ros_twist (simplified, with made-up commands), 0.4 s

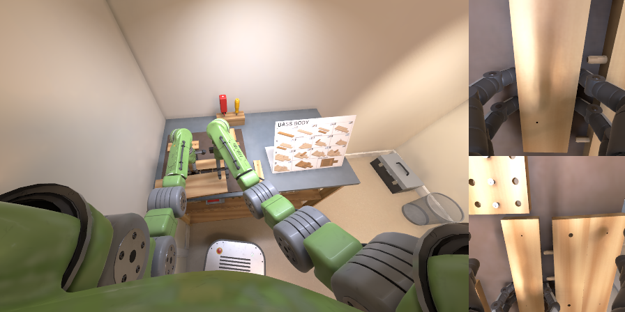R 522 112 103, 0 0 -100, -98 -21 0, 126, tips 18 -87 138, 18 87 138, -18 87 138, -18 -87 138. L 530 286 25, 0 0 -100, -98 -21 0, 58, tips 19 38 147, 18 -37 146, -18 -37 146, -18 37 146. Base. Camera 105 9 811, 55 5 -84, 10 -100 0

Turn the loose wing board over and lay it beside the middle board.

right_twist: {linear: {x: 0.000, y: 0.000, z: 0.000}, angular: {x: 0.00, y: 0.00, z: 0.00}}
right_gripper: {position: 0.126}
right_thumb: {thumb_x: 0.000, thumb_y: 0.000, thumb_z: 0.000}
right_index: {index_x: 0.000, index_y: 0.000, index_z: 0.000}
right_middle: {middle_x: 0.000, middle_y: 0.000, middle_z: 0.000}
right_ring: {ring_x: 0.000, ring_y: 0.000, ring_z: 0.000}
left_twist: {linear: {x: -0.005, y: 0.008, z: 0.003}, angular: {x: -0.01, y: 0.01, z: 0.07}}
left_gripper: {position: 0.043}
left_thumb: {thumb_x: 0.000, thumb_y: 0.000, thumb_z: 0.000}
left_index: {index_x: 0.000, index_y: 0.000, index_z: 0.000}
left_middle: {middle_x: 0.000, middle_y: 0.000, middle_z: 0.000}
left_ring: {ring_x: 0.000, ring_y: 0.000, ring_z: 0.000}
cmd_vel: {linear: {x: 0.000, y: 0.000}, angular: {z: 0.000}}
